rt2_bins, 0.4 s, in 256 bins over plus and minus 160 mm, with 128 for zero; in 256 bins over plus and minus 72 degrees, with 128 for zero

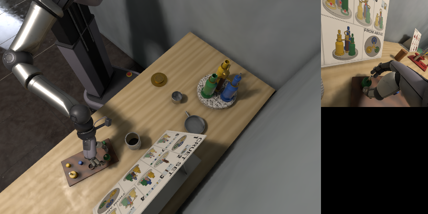R 355 -594 53, 36 5 -93, 13 -99 0, 36, tips 13 16 104, 20 64 105, 6 64 105, -8 34 55. Base. Camera 614 -680 873, -13 40 -91, 95 32 0

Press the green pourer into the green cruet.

0 131 128 122 128 128 128 181 128 133 128 128 125 128 128 125 128 128 128 128 128 128 128
